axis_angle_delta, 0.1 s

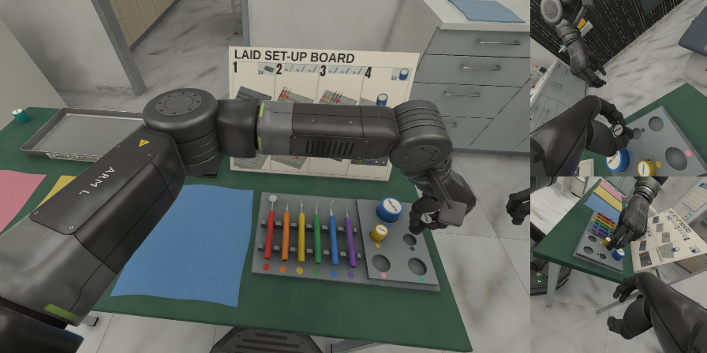R 361 -474 101, -1 0 -100, 34 94 0, 34, tips 15 22 124, 24 71 125, 6 71 126, -10 40 66, -22 39 60. L 343 -270 102, -1 0 -100, -8 100 0, 16, tips 16 -31 125, 24 -61 125, 6 -63 125, -10 -43 56, -22 -42 51. Base. Head 6 49. Camera 93 3 515, 62 7 -78, 10 -100 -1

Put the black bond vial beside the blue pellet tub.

right position: 0.0 0.0 0.0; thumb: 0.0 -0.1 0.0; index: 0.0 0.0 0.0; middle: 0.0 0.1 0.0; ring: 0.0 0.0 0.0; little: 0.0 0.0 0.0
left position: 0.2 -1.0 -2.2; rotation: -0.65 -0.06 0.75 0.6; gripper: 0.1; thumb: 0.2 -1.5 -0.4; index: -0.1 0.7 -0.2; middle: -0.1 0.7 -0.2; ring: 0.0 0.0 0.0; little: 0.0 0.0 0.0
base: 0.0 0.0 0.0
head: 0.1 -0.1
